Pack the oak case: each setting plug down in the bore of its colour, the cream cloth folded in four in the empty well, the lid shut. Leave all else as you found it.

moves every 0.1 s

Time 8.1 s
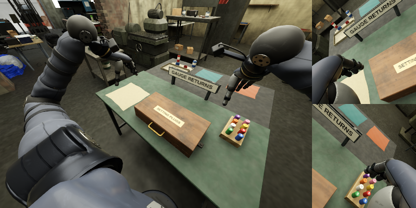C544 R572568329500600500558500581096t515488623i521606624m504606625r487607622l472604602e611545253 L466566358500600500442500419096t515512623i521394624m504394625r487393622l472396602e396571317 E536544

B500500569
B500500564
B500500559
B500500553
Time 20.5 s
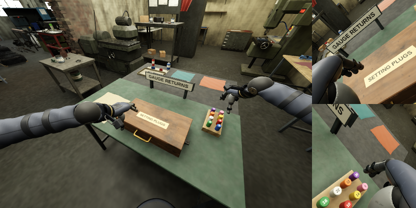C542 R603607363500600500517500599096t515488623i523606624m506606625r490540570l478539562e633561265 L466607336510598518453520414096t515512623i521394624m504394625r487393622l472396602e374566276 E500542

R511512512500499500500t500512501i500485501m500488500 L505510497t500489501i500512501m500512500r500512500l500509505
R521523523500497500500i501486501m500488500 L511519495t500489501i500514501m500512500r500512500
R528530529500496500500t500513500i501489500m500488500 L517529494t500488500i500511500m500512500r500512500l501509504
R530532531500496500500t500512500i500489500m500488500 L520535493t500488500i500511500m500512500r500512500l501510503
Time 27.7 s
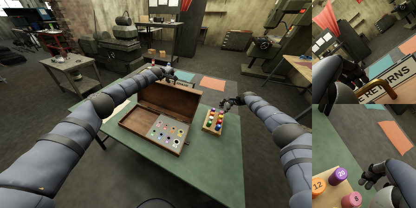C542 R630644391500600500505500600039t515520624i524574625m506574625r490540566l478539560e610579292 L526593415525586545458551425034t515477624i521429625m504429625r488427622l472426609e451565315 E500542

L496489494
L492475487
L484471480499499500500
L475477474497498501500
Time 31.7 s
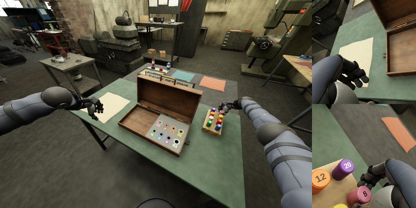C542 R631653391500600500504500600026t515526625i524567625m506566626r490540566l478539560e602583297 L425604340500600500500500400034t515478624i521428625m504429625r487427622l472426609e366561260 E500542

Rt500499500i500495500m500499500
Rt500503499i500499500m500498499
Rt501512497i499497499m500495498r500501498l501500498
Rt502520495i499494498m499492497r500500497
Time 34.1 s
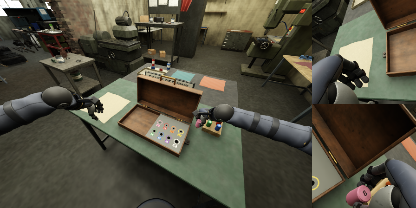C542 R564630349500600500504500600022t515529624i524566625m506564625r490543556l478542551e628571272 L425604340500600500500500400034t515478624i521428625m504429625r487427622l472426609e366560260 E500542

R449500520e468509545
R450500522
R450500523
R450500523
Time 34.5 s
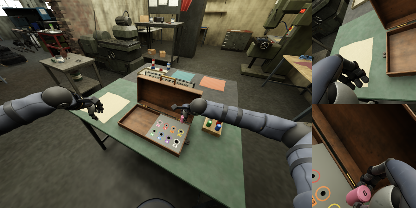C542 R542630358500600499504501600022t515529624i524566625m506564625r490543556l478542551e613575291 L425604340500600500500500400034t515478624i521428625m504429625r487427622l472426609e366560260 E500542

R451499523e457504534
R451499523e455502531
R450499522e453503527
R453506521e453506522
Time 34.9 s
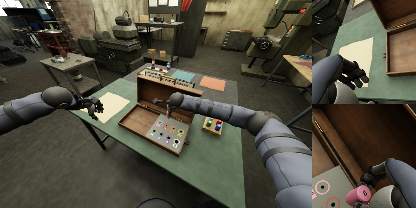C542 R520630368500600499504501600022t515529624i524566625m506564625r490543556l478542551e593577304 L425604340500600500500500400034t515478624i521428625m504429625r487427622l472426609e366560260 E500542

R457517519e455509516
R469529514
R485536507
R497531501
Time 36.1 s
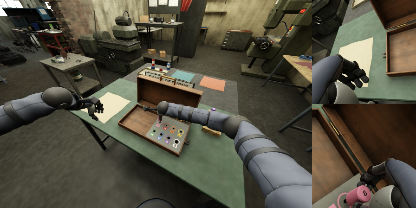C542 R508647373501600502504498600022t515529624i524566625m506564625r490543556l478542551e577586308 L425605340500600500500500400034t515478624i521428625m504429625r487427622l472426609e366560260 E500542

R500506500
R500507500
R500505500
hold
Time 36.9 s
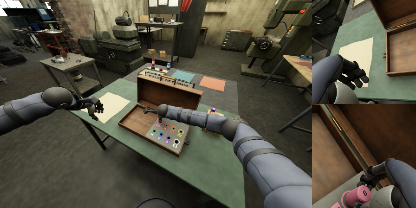C542 R508652373501600502504498600022t515529624i524566625m506564625r490543556l478542551e576589307 L425605340500600500500500400034t515478624i521428625m504429625r487427622l472426609e366560260 E500542

R501511500t501514496i499491497m500494498e499502500
R501507499t500505499i499497499m500498499
Rt500499500i500501500m500501500
Rt500498500i500502500m500502500
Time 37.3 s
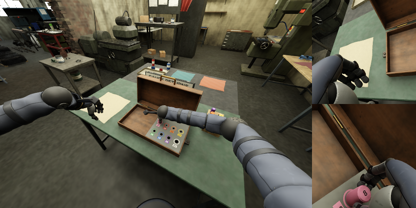C542 R509654373501600502504498600025t515527624i524568625m506565625r490543556l478542551e576589307 L425604340500600500500500400034t515478624i521428625m504429625r487427622l472426609e366560260 E500542

R500501500t500497500i500503500m500503500
Rt500496500i500504500m500504500
Rt500494500i500506500m500507500r500498504l501498503
Ri500504500l500499503
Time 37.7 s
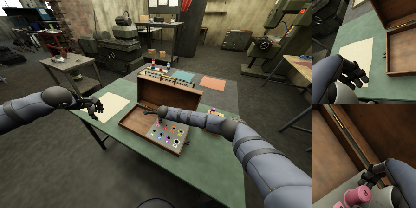C542 R509654373501600502504498600033t515523624i524572625m506570625r490542557l478541552e576589307 L425604340500600500500500400034t515478624i521428625m504429625r487427622l472426609e366560260 E500542

Rr500498507l501498505
Rr500500504l500499503
R500497500r500500502
R500483500r500500502l500500502
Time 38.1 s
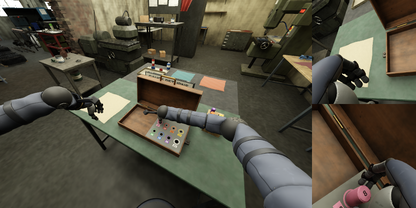C542 R509653373501600502504498600039t515520624i524574625m506573625r490541563l478540556e576589307 L425604340500600500500500400034t515478624i521428625m504429625r487427622l472426609e366560260 E500542

R502468499
R509460496r500500502
R519461491r500500502l500500502e525479499
R533474486500499500500
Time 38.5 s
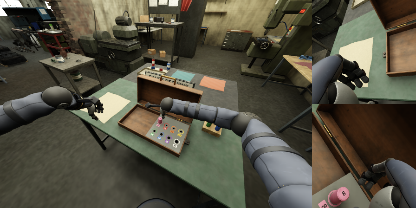C542 R515636371501600503504497600039t515520624i524574625m506574625r490541565l478540559e583582307 L425605340500600500500500400034t515478624i521428625m504429625r487427622l472426609e366560260 E500542

R543489481499497500500
R547498478
R548500478499498500500l501499500
R547500479499498500500e544492471
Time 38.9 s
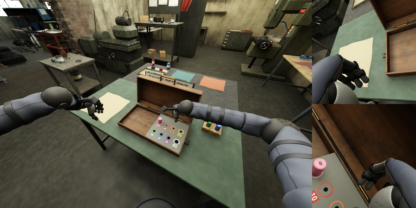C542 R535635361501600502501498600039t515520624i524574625m506574625r490541566l479539560e603580298 L425605340500600500500500400034t515478624i521428625m504429625r487427622l472426609e366560260 E500542

R546500479499498500500e541490469
R546500479499498500500e539489466
R547500478499498500500
R548500479499498500500
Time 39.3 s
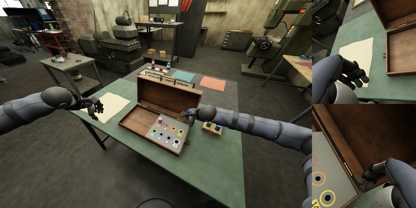C542 R556635352501600501497499600039t515520624i524574625m506573625r490541566l479539559e620575283 L425605340500600500500500400034t515478624i521428625m504429625r487427622l472426609e366560260 E500542

R548500480499498500500
R548500484499498501500
R549500490500498501500
R550500499500498500500
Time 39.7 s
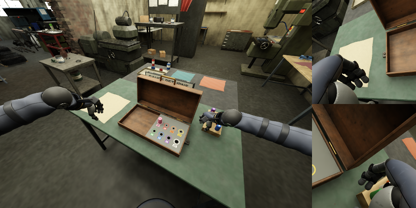C542 R574635346500600501495499600039t515520624i524574625m506574625r490541566l479539559e632570265 L425604340500600500500500400034t515478624i521428625m504429625r487427622l472426609e366560260 E500542

R550500508499498500500
R547500518
R544500526e500494502
R540500532
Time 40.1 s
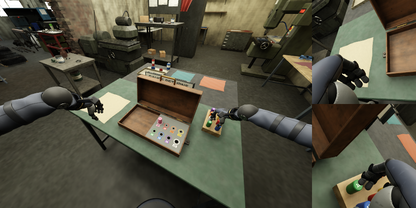C542 R598635355499600500493500600039t515520624i524574625m506573625r490541566l479539559e634567260 L425605340500600500500500400034t515478624i521428625m504429625r487427622l472426609e366560260 E500542

R538500535500499499500
R537500535
R537500535
R537502535
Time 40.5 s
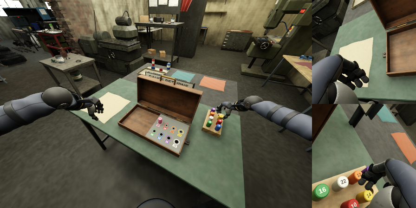C542 R614636371500600499492501600039t515520624i524574625m506574625r490541566l479539559e630568269 L425605340500600500500500400034t515478624i521428625m504429625r487427622l472426609e366560260 E500542

R535507533501499500500
R525518524
R514528513500500499500
R506520505
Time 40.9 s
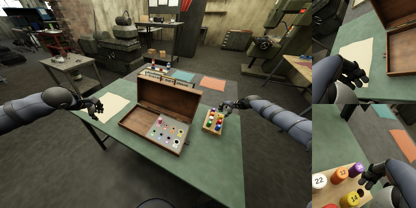C542 R624644379499600499491501600039t515520624i524574625m506574625r490541566l479539559e623574279 L425605340500600500500500400034t515478624i521428625m504429625r487427622l472426609e366560259 E500542

R502507501
hold
hold
hold
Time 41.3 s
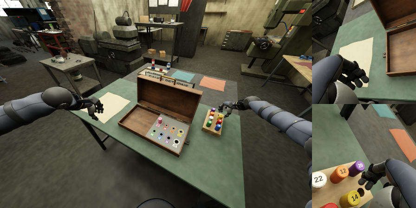C542 R624644380500600500491500600039t515520624i524574625m506574625r490541566l479539559e622575280 L425605340500600500500500400034t515478624i521428625m504429625r487427622l472426609e366560260 E500542

hold
R500500501
hold
hold
R499500500
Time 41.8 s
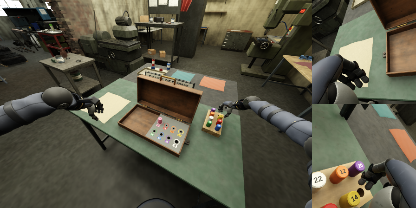C542 R624644380500600500491500600039t515520624i524574625m506574625r490541566l479539559e622575280 L425605340500600500500500400034t515478624i521428625m504429625r487427622l472426609e366560260 E500542

hold
hold
R500509500
R499519500
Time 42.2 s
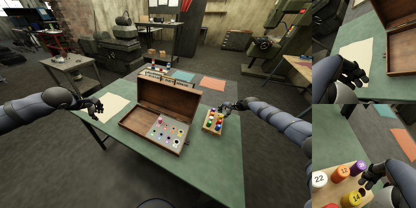C542 R624647380500600500491500600039t515520624i524574625m506574625r490541566l479539559e622576280 L425605340500600500500500400034t515478624i521428625m504429625r487427622l472426609e366560260 E500542

R499522500
R501519500
R501511500
hold
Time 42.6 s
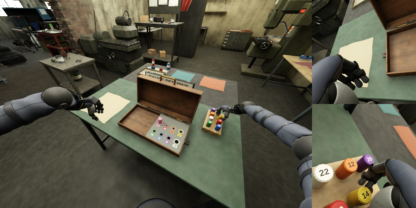C542 R624654380500600500491500600039t515520624i524574625m506574625r490541566l479539559e619580281 L425605340500600500500500400034t515478624i521428625m504429625r487427622l472426609e366560260 E500542

hold
Rt500504500i500496500m500496500
Ri500495500m500495500
Rt500504500i500495500m500495500
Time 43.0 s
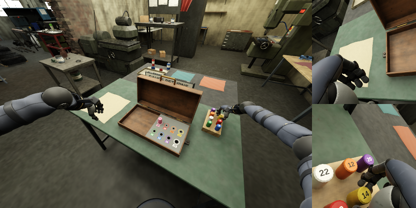C542 R624654380500600500491500600033t515523624i524571625m506570625r490541566l479539559e619580282 L425605340500600500500500400034t515478624i521428625m504429625r487427622l472426609e366560260 E500542

Rt500504500i500495500m500495500
Ri500495500m500495500
Rt500504500i500495500m500495500
Rt500499500i499500500m500495500
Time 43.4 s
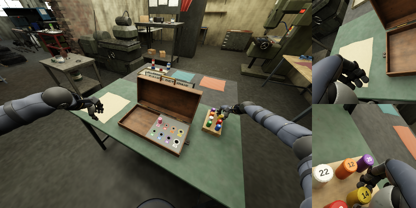C542 R624654380500600500491500600025t515525624i524565626m506565626r490541566l479539559e619580282 L425605340500600500500500400034t515478624i521428625m504429625r487427622l472426609e366560260 E500542

Rt500504499i499498499m500499499
Rt501513497i499495498m500496498r500500498l500501498
Rt501516496i499493498r500500497l501500497
R499497500t501514497m500495498l501500497e502494501
R499482500m500494498r500500497l501500497
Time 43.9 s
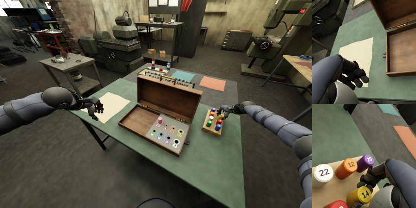C542 R624654380500600500491500600023t515527624i524565625m506564625r490541563l479539557e620579282 L425605340500600500500500400034t515478624i521428625m504429625r487427622l472426609e366560260 E500542

R500465499i499492498r500500497
R496454496t501514496m500493497r500500497l500500498
R491453491t501516496i499491498m500492497r500500497l500500498
R480464480t502518495i499490498l500500498
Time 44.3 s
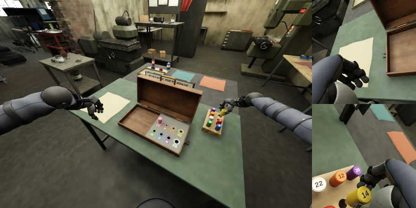C542 R622635378500600500491500600023t515527624i524565625m506564625r491540560l479539554e626570277 L425604340500600500500500400034t515478624i521428625m504429625r487427622l472426609e366560260 E500542

R470478470t502519494m500491496r500501497l500501498
R464490465i498490497
R462497464l500501499
R461500463r499501499l500501499
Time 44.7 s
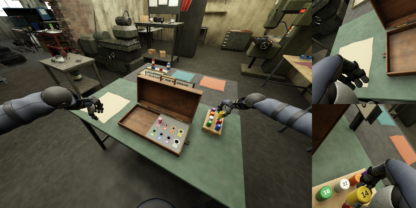C542 R609629366501600500492500600022t515527624i524565626m507564625r491541557l479540552e632566265 L425604340500600500500500400034t515478624i521428625m504429625r487427622l472426609e366560260 E500542

R461501463
R460501465
R458500469r500501499l500501500e502498494
R454500477e498498506
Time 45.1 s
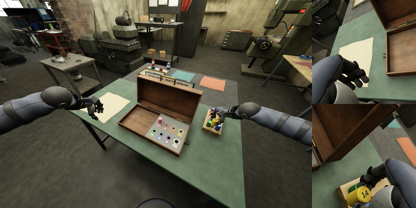C542 R589630349500600500491500600022t515527624i524565625m507564625r490542556l478541551e635565258 L425604340500600500500500400034t515478624i521428625m504429625r487427622l472426609e366560260 E500542

R450499485
R448500496
R448500506
R449500513
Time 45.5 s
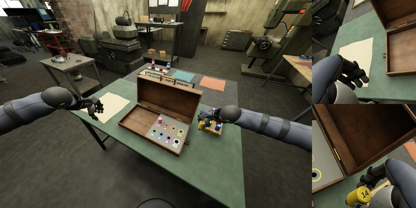C542 R567630346500600500491500600022t515527624i524565625m507564625r490543556l478542551e630568270 L425605340500600500500500400034t515478624i521428625m504429625r487427622l472426609e366560260 E500542

R451502516
R455513515
R462524513e472515531
R477532508e481515518
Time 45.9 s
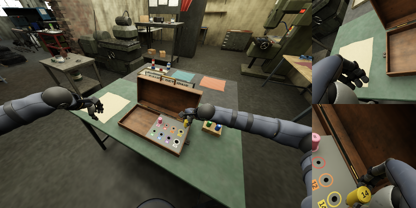C542 R547636353500600499491501600022t515527624i524565625m507564625r490543556l478542551e618574286 L425605340500600500500500400034t515478624i521428625m504429625r487427622l472426609e366560260 E500542

R491533503e490516506
R499522500e496512500
R501507499e499502500
Re501500499
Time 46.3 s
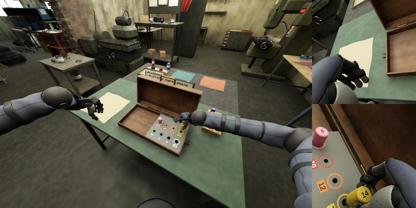C542 R545645353500600499491501600022t515527624i524565625m507564625r490543556l478542551e615579288 L425604340500600500500500400034t515478624i521428625m504429625r487427622l472426609e366560260 E500542

hold
R499499500
hold
R501501500501500502500
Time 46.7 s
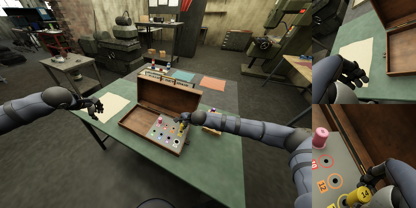C542 R545645353500600500491500600022t515527624i524565625m507564625r490543556l478542551e615579287 L425605340500600500500500400034t515478624i521428625m504429625r487427622l472426609e366560260 E500542

R502503499502500504500
R502505498501500504500
R501506499
R500506500
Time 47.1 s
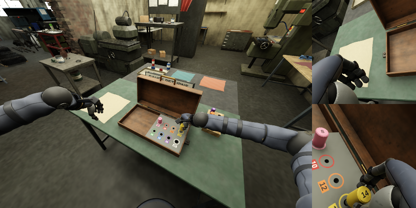C542 R545646353495600501491498600022t515527624i524565625m507564625r490543556l478542551e616580285 L425604340500600500500500400034t515478624i521428625m504429625r487427622l472426609e366560260 E500542

R499506500
R500504500
hold
hold
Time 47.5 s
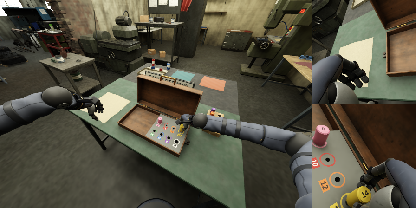C542 R545649353495600501491499600022t515527624i524565625m507564625r490543556l478542551e616581285 L425604340500600500500500400034t515478624i521428625m504429625r487427622l472426609e366560260 E500542

hold
hold
hold
R500499499
Rm499492497
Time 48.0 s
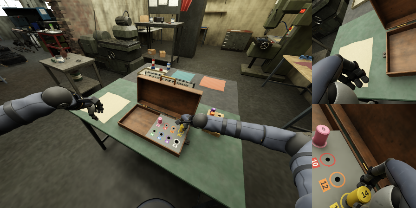C542 R545649353495600501491498600022t515527624i524565625m506564625r490543556l478542551e616581285 L425604340500600500500500400034t515478624i521428625m504429625r487427622l472426609e366560260 E500542

hold
hold
R500504500
R500510500
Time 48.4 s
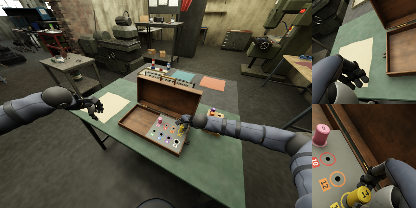C542 R545650353495600501491499600022t515528624i524565625m506564625r490543556l478542551e616581285 L425604340500600500500500400034t515478624i521428625m504429625r487427622l472426609e366560260 E500542

R499512499
R499511499t501514497i499492498m500494498
R500507500t500505499i500497499m500498499
Rt500499500i500501500m500501500
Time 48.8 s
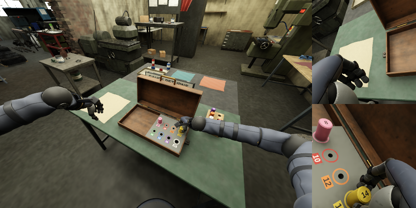C542 R545654353495600501491498600023t515526624i524565625m506564625r490543556l478542551e615584285 L425604340500600500500500400034t515478624i521428625m504429625r487427622l472426609e366560260 E500542

Rt500498500i500502500m500502500
Rt500497500i500503500m500503500
Rt500496500i500504500m500504500
Rt500494500i500507500m500507500r500500503l501498502
Rt500496500i500505500r500499504l500499503
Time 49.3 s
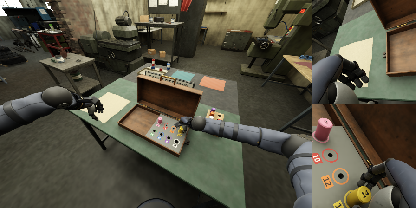C542 R545654353495600501491499600034t515522624i524571626m506570625r490542557l478541552e615584285 L425605340500600500500500400034t515478624i521428625m504429625r487427622l472426609e366560260 E500542

Rt500498500r500498507l500498506
Rm501502500r500499504l500499504
R500497500r500500503
R500482500r500500502l501500502e503489502
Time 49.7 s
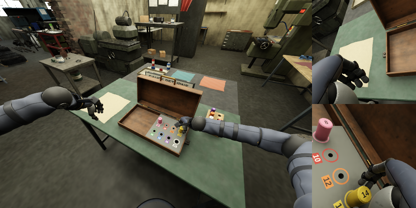C542 R545654353495600501491499600039t515520624i524574626m506574625r490541563l478539557e615584285 L425604340500600500500500400034t515478624i521428625m504429625r487427622l472426609e366560260 E500542

R502466499r500500502e507482500
R511459496r500500502e514477493
R524461491500500499500l500500501
R537475486r500499501
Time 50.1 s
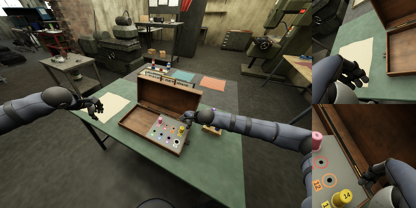C542 R550637351496600502491498600039t515520624i524574626m507574625r490541565l479539559e621574282 L425605340500600500500500400034t515478624i521428625m504429625r487427622l472426609e366560260 E500542

R547491483499500499500
R551499485499500499500
R552500488499500499500
R552500496499500499500
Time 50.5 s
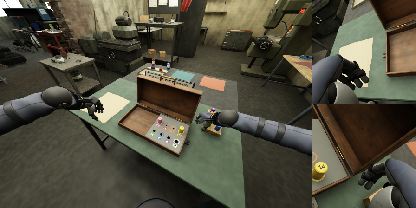C542 R572635345498600501491499600039t515520624i524574626m507574625r490540566l479539559e632569265 L425604340500600500500500400034t515478624i521428625m504429625r487427622l472426609e366560260 E500542

R552500504499500499500
R550500515 L499500500
R548500523500500499500 L500500500
R545500529e498496507
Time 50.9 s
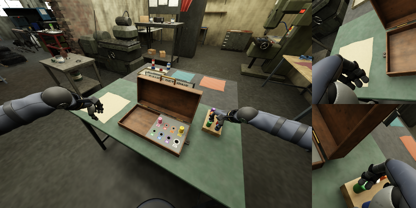C542 R594635351499600500491500600039t515520624i524574626m507574625r490540566l479539559e635566258 L425604340500600500500500400034t515478624i521428625m504429625r487427622l472426609e366560260 E500542

R543501533500500499500
R541502535
R538506532
R528518523
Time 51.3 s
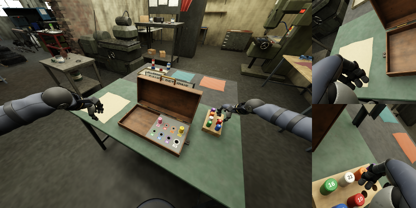C542 R612636365499600500491500600039t515520624i524574626m507574625r490540566l479539559e632567266 L425605340500600500500500400034t515478624i521428625m504429625r487427622l472426609e366560260 E500542

R517528513
R508520506
R502507502
hold
